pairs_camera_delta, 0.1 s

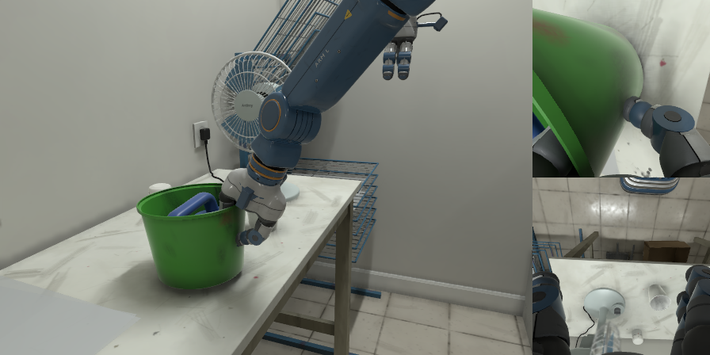R 295 -239 909, 3 96 27, -40 26 -88, 115, tips 0 -72 116, 15 70 117, -15 70 117. L -48 92 697, -38 82 43, 81 52 -27, 0, tips 0 12 115, 15 -9 119, -15 -8 119. Camera 367, -3 -96 -27

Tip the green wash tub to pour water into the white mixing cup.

R: position x=+1 y=+0 z=+0 rotation rx=+0.0 ry=+0.0 rz=+0.1 | L: position x=+1 y=-18 z=-2 rotation rx=-0.3 ry=+2.1 rz=+1.7 thumb thumb_x=+0 thumb_y=-15 thumb_z=-11 index index_x=+0 index_y=+13 index_z=-8 middle middle_x=+0 middle_y=+12 middle_z=-8
